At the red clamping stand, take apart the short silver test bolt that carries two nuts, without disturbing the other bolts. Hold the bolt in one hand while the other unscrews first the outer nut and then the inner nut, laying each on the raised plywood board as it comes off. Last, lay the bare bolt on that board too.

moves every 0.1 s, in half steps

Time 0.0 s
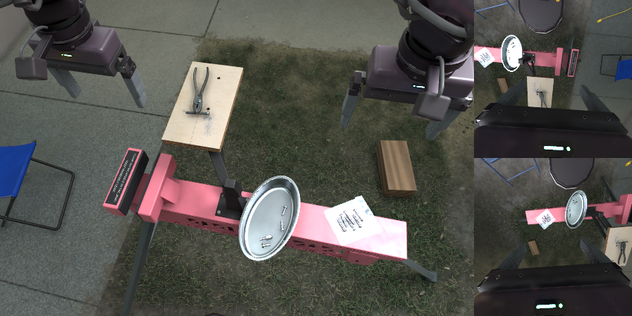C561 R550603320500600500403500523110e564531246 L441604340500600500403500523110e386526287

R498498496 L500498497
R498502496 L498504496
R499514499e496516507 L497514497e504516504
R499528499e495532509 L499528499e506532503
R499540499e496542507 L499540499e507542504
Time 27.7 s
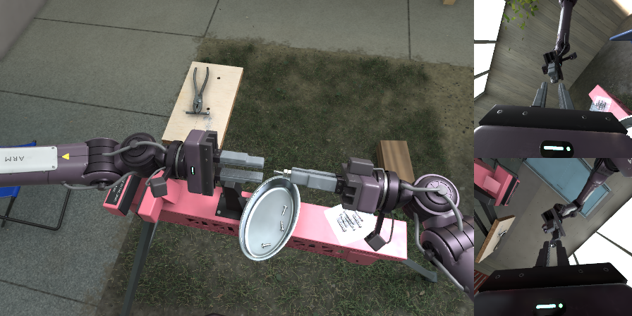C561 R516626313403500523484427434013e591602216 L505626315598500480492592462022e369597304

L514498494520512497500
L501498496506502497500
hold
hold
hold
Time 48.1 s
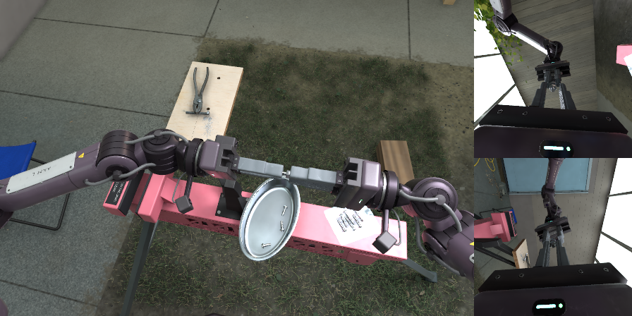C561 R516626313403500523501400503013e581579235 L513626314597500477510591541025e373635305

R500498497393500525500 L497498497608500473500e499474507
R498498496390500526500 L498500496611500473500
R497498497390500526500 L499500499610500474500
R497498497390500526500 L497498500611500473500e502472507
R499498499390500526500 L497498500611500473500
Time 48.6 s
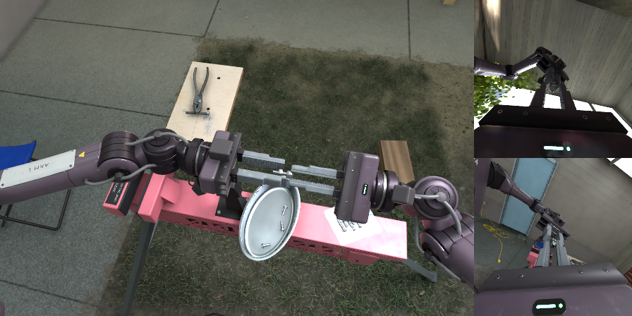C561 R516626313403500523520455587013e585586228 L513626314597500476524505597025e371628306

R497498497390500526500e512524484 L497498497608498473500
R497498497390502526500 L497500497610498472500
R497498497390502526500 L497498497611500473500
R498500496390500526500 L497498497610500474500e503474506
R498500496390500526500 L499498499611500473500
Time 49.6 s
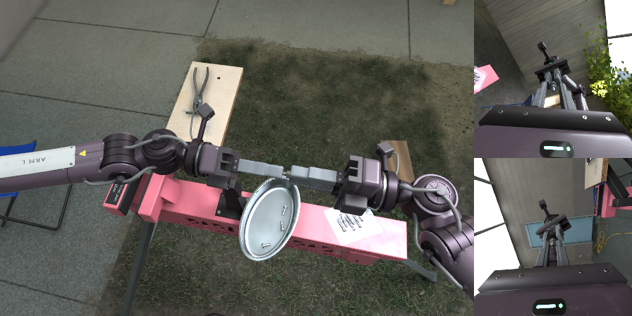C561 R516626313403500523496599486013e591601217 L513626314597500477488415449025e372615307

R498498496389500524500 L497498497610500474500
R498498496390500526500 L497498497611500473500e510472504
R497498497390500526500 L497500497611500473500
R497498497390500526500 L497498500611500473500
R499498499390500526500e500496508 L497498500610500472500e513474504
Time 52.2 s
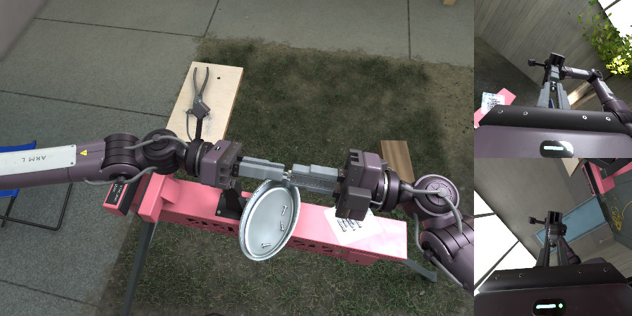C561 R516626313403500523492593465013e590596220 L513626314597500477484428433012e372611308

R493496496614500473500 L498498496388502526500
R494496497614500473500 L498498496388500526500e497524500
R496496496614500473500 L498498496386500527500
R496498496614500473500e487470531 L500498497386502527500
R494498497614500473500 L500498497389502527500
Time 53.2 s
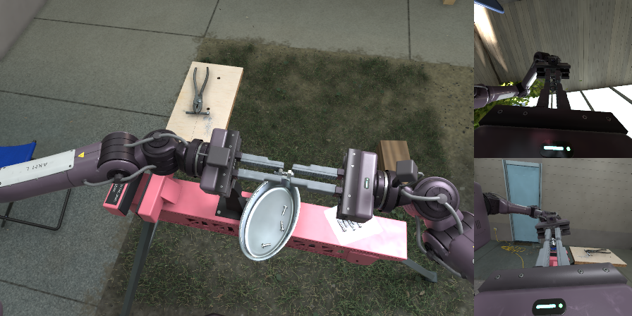C561 R516626313403500523522472594013e582582232 L513626314597500477523488597012e371625306

R494498497614500473500e492494514 L500498497388502526500
R496498496614500473500e500504506 L500496497388502526500e507522498
R496498496614500473500e499502507 L500498497386500527500
R496498496611500473500e500504506 L497498497389500527500
R494498497612500472500 L496498499389500527500
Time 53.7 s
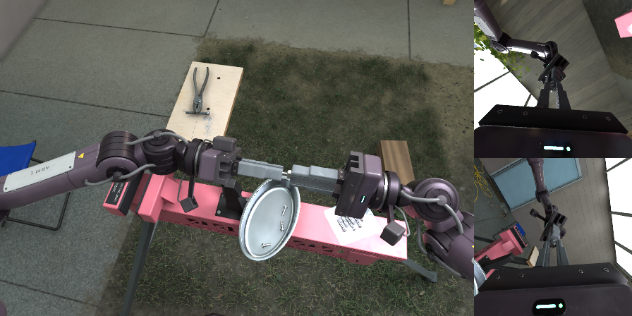C561 R516626313403500523504402518013e581580233 L513626314597500476513583554012e372632305

R496498499605500473500 L494498500395500524513
R496498499565498484500 L496498502434500514500
R497498497521498495500 L497500500
hold
R498498496493500502500 L498498496508500497500
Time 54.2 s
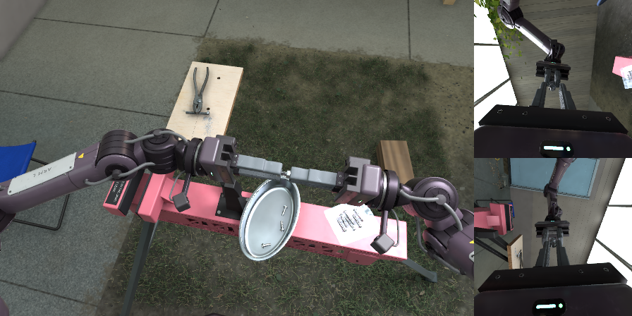C561 R516626313403500523495402479013e580579236 L512626314597500476505598518025e373637304

R497498497454500511500 L498498496546500489500e500482506
R497498497411500521500 L497498497589498479500
R499500499393502525500 L496498499608498473500
R498498496390502526500 L497498497611500473500e497474506
R498498496390500526500 L499498499610500474500
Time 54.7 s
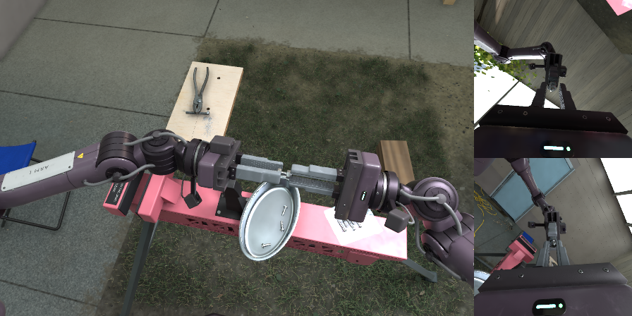C561 R516626313403500523515422561013e583583230 L512626314597500477521547586025e371631305

R497498497390500526500 L499498499611500473500
R499498499390500526500 L497500497611500473500e500476506
R497498497390500526500 L497498497611498473500
R497500497390500526500 L497498497610498474500
R497498497390500526500e510524487 L497498497610500474500e503472506
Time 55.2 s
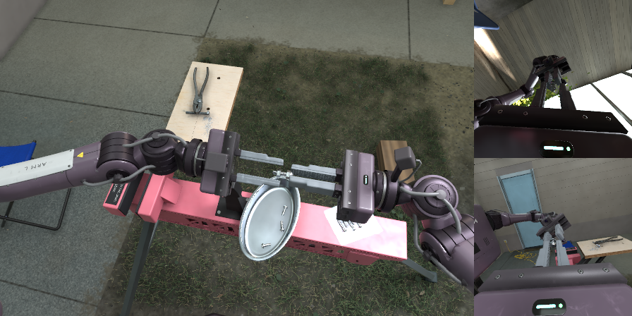C561 R516626313403500523522519596013e588591224 L512626314597500477519444581025e371625306

R499498499390502526500 L497498500611500473500
R497498497390502526500 L497498500611500473500
R498498496390500526500 L497500497610500474500e502474504
R498498496390500526500 L497498497611500473500
R497498497390500526500 L497498497611500473500
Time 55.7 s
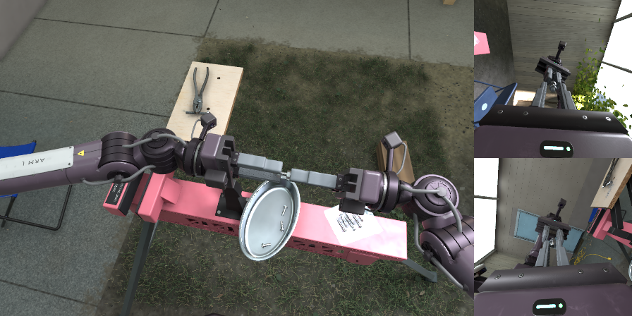C561 R516626313403500523509592538013e590598218 L512626314597500476500400499025e371617307

R497498497390500526500 L497498497610500472500e506476506
R497498497389500527500 L497498497610500472500
R497498497390500526500 L499500499611498473500
R497498497390500526500 L499500499611498473500e510472504
R497498497389500524500 L497498497610500474500
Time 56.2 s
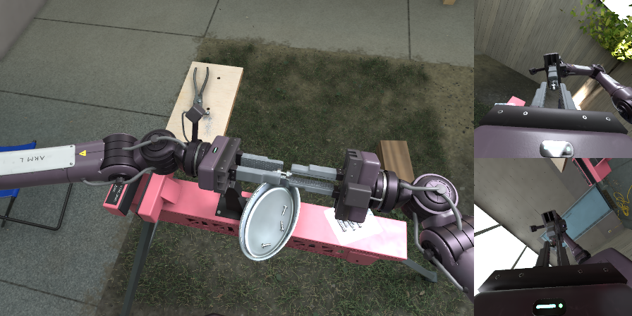C561 R516626313403500523485577439013e591604216 L513626314597500477479454414025e372610308

R498498496389500524500 L497498497610500474500
R498498496390500526500e500496506 L497498497611500473500
R497498497389500527500 L497498497611500473500
R497498500389500527500e500496511 L497498500611500473500
R499500499390500526500 L497500500611500473500
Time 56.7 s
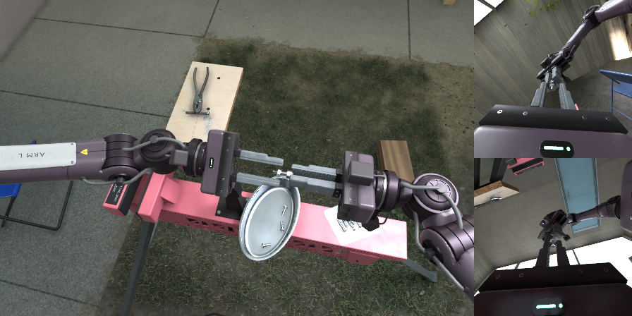C561 R516626313403500523478469407013e591605215 L512626314597500477483566427025e374603308

R497498497397500524500e500500506 L497498497604500475475
R498498496425500518500 L497498497575500482500
R497498497458500510500 L497498497542500490500
R497498497482500505500 L497498497518500495500
hold
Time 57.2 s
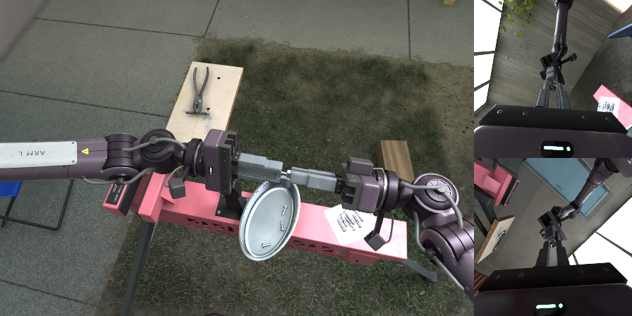C561 R516626313403500523485427434013e591606215 L512626314597500477492594467013e375599308

hold
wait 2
R497498497548500487500 L500500497451500511500e503508503
R497498497596500478500 L501500499404500522500
R494498497612500474500 L500498497389500527500
R494498497614500473500 L500500497386500527500
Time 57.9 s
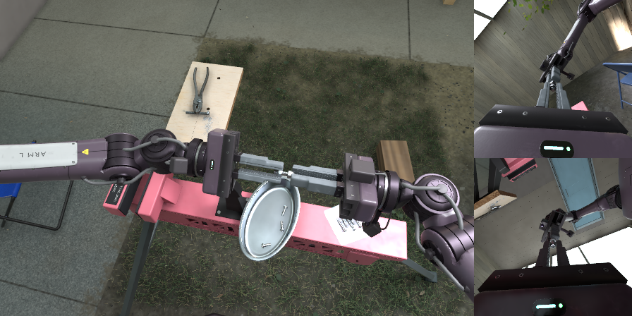C561 R517626313403500523479466408013e591604216 L513626314597500477483568429012e374603308

R494496497614500473500e496472518 L500498497388500526500e497526500
R493496496614500473500 L500498497388500526500
R493498496614500473500 L500500497386502527500
R493498496614500473500 L498500496386502527500e499528501
R493496496614500473500 L499498499388500528500
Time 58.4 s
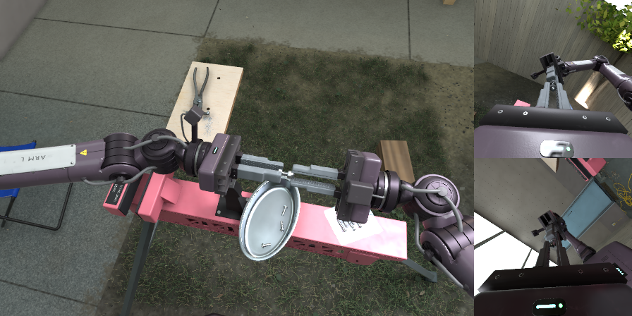C561 R517626313403500523485577437013e590598219 L513626314597499476479455413012e372611308

R494496497614500473500 L500498497388500528500
R494498497614500473500 L500500497386500527500e501522501
R493498496614500473500 L500500497386500527500
R493498496614500473500 L500498497386500527500
R493498496614500473500e485470533 L498498496386500527500
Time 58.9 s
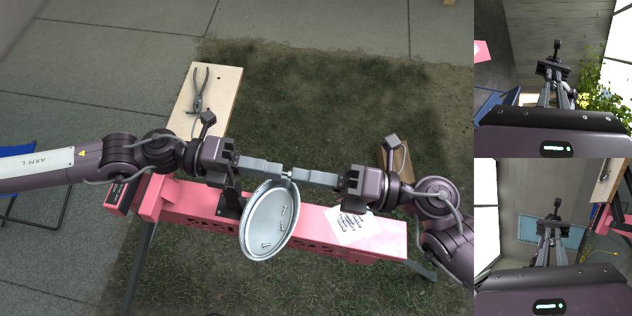C561 R517626313403500523509592538013e588590223 L513626314597500477500400501012e371617307

R493498496614500473500e484470537 L500498497388500526500
R494498497614498473500 L499498499388500526500
R494498497614498473500 L499498499386500527500e506522500
R494498497614500473500 L500498497386500527500
R494498497614500473500 L500498497388500526500
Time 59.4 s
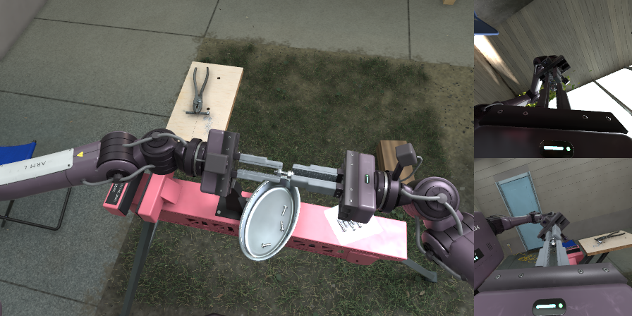C561 R517626313403500523523506597013e583583231 L512626314597500477521456588012e371624306

R493498496614500473500 L498498496388502526500e508524500
R494498497614500473500e491492519 L500498497388502526500
R494498497614500473500e499502507 L500498497388500526500
R494498497614500473500 L500498497386500527500
R494498497614500473500e500504506 L497498497386500527500
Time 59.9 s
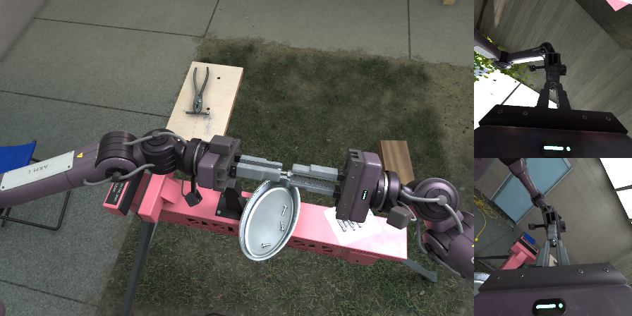C561 R516626313403500524512413548013e581580234 L512626314597500477518561577012e371631305

R494498497612500472500 L496498499388500526500
R496498496604500475500 L497498497396500525513e507526496
R497498497565500484500 L496498499437500514500
R496498499522498494500 L497500500477500503500
R497498497
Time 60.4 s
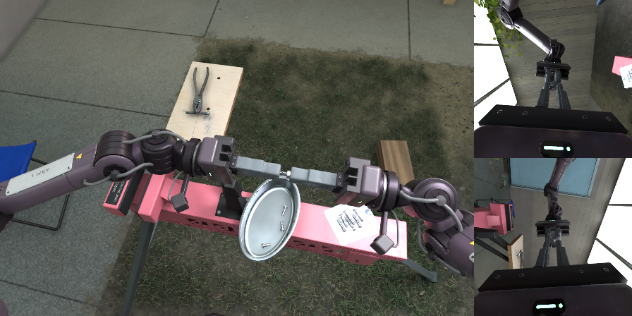C561 R516626313403500523495403478013e580578236 L512626314597500477504599517019e372636304

hold
hold
R497498497493500502500 L497498497508500497500
R497498497454500511500 L497498497546500489500e499484504
R497498497411500521500 L497498497589500479500
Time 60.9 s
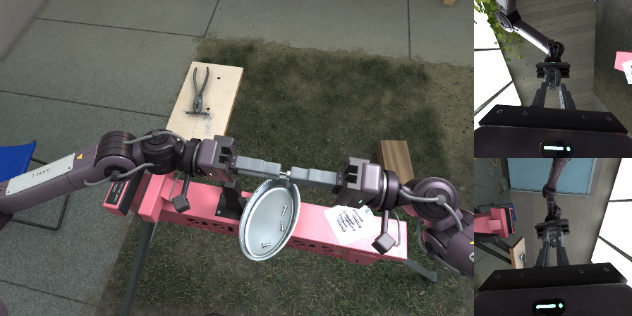C561 R516626313403500523498400493013e580579235 L512626314597500477508595531025e372635304

R499498499393502525500 L497498497610500474500
R500498497390502526500 L497500497611500473500e499474507
R498498496390500526500 L497498497611500473500
R497498497390500526500 L499498499611498473500
R496498499390500526500 L499498499610498474500e500474506
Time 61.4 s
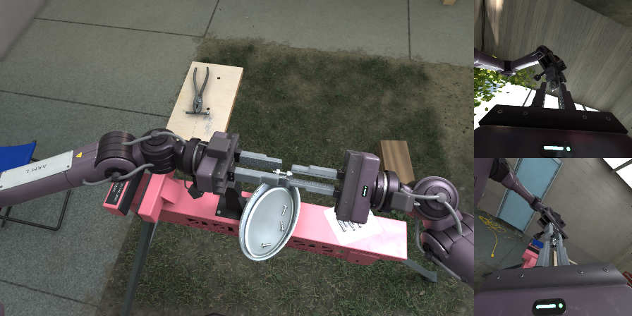C561 R516626313403500523519446582012e585586228 L512626314597500477523516596025e371629305

R497498497390500526500 L497498497610500474500
R498500496390502526500 L497498497611500473500
R498500496390502526500e511526486 L497500497611500473500e502476504
R497498497389500527500 L497500497611500473500
R499496499390500526500 L497498500611500473500
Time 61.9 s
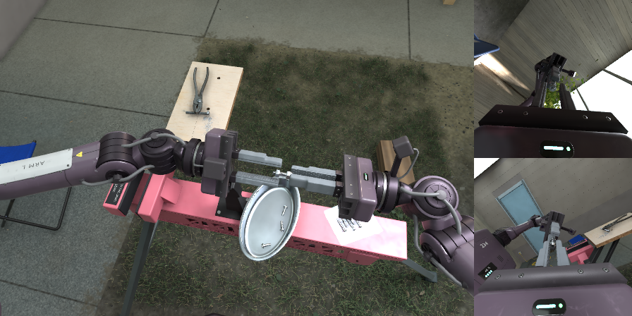C561 R516626313403500523520550584012e589593222 L512626314597500476514420558025e370622306

R499498499390500526500 L497498500610500474500e504476504
R497498497390500526500 L497498497608500473500
R497498497390500526500 L497498497610500472500e504476504
R497498497390500526500 L497500497611498473500
R498498496390500526500 L499498499611498473500
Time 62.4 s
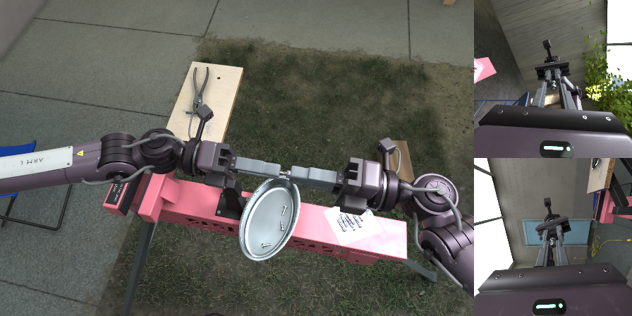C561 R516626313403500523499600497012e591600218 L512626314597500477490410458025e371615307

R498498496390500526500 L497500497610500474500e509474505
R497498497390500526500 L497498497610500474500
R497498497389500524500 L499498499611500473500
R497498497389500524500 L499500499611500473500e509476503
R497498497390500526500 L497498497611500473500
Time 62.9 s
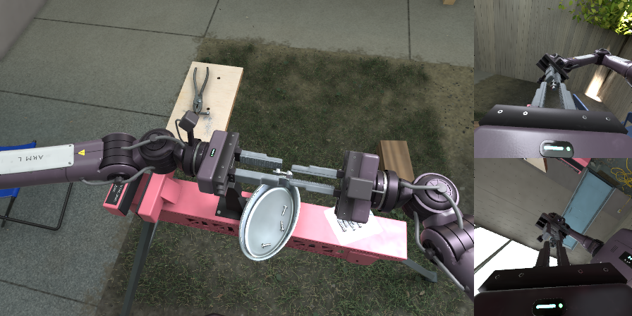C561 R516626313403500523480543412012e591605215 L512626314597500477477496403025e372608307

R497498497390500526500e500502506 L497498497611500473500
R497498497389500527500e497490509 L497500497610500474500
R497498497390500526500 L496498499610500474500e514472502
R497498497397500524500 L496498499604500475475
R498500496425500518500e499498504 L499498499575500482500
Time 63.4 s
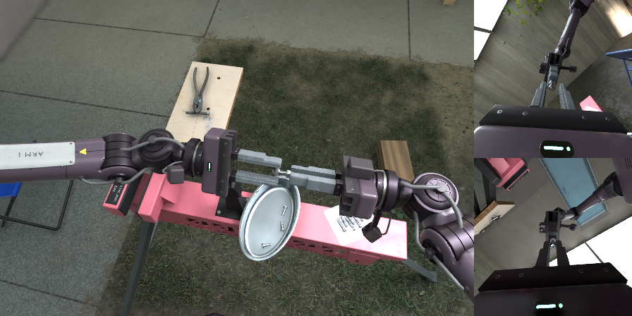C561 R516626313403500523481442421012e591606215 L512626314597500477488586450025e374601308

R498498496458500510500 L499498499541500489500
R497496497482500505500 L497498497518500495500
hold
L497500497
hold
R499498499
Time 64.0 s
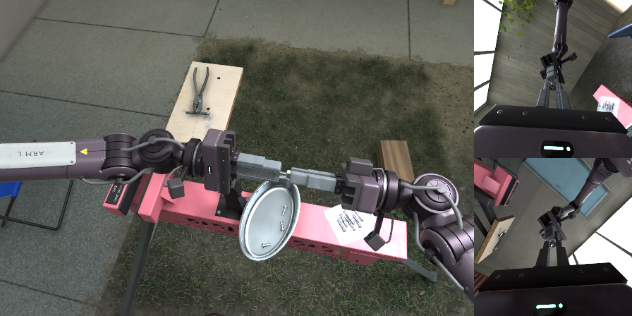C561 R516626313403500523485427434012e591605215 L512626314597500477492594467012e375600308

hold
hold
R497498497549502489500 L498500496451502511500
R497498497596502478500 L501498496404502522500e499524504
R496496499611500473500 L500498494390500526500
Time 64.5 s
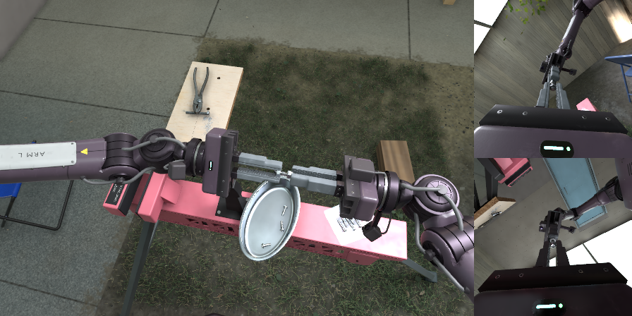C561 R516626313403500523478466409012e591604215 L512626314597500477483568429012e374602308

R494498497614500473500 L498498496388500526500e496524502
R494498497614500473500e495472520 L498498496386502527500
R494498497614500473500 L498498496386502527500
R494498497614500473500 L500498497386500527500
R494498497612500474500 L498498496386500527500
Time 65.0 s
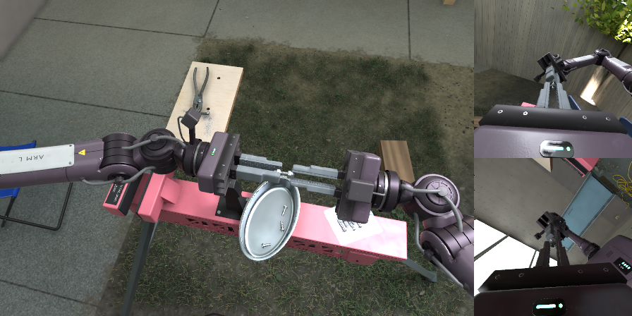C561 R517626313403500523483569430012e590598219 L512626314597500477478465409012e372609307

R493498496614500473500 L497496497388500526500e497528500
R494498497614502473500 L499498499388500526500
R494498497614500473500e488470527 L499498499386500527500e501524501
R493498496614500473500 L500498497386500527500
R493498496612500474500e485470533 L499498499386500527500
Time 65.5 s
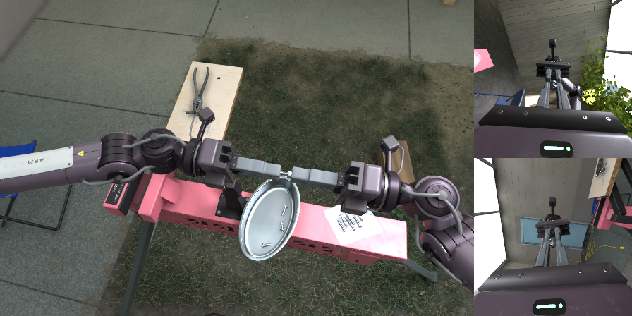C561 R517626313403500523507596529012e587590224 L512626314597500476497401490012e371616307

R493496496614500473500e484470534 L499498499386500527500
R493496496614500473500e484474532 L499498499386498527500
R493498496614498473500e484478534 L499498499386498527500
R494498497614498473500e482478533 L499498499386500527500
R494498497614500473500 L499498499386500527500
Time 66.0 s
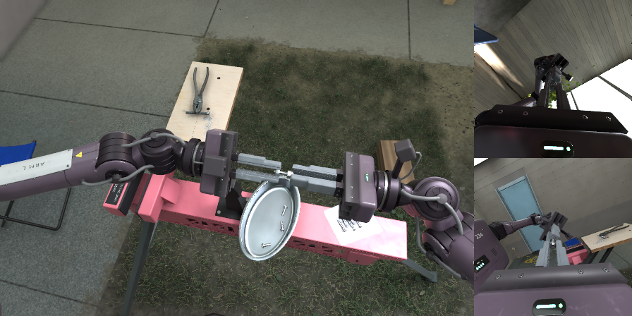C561 R516626313403500523523516596012e583583231 L512626314597500477519447582012e370623306

R494498497614500473500 L500500497386500527500e504524498
R494498497614500473500e493494516 L500500497389500527500
R494498497612500474500e502506504 L500500497389502527500
R496498496614500473500e500504506 L498498496386502527500
R494496497614500473500e500502503 L498498496386500527500
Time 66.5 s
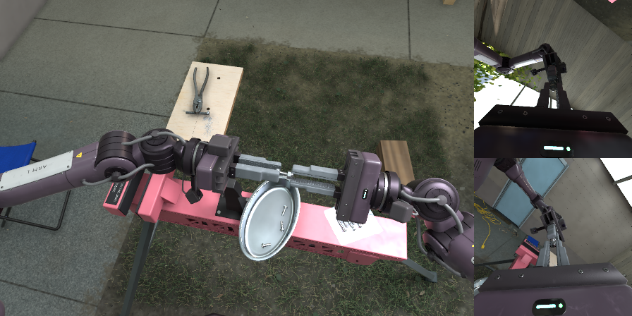C561 R516626313403500523513419557012e581580234 L512626314597500477520552583012e371630305

R494496497612500474500 L497498497389500527500
R494498497612500474500e497502509 L496500496389500527500
R496498499604500475500 L496500499395500524513
R496498499565500484500 L496500499434500514500
R497498500524500495500
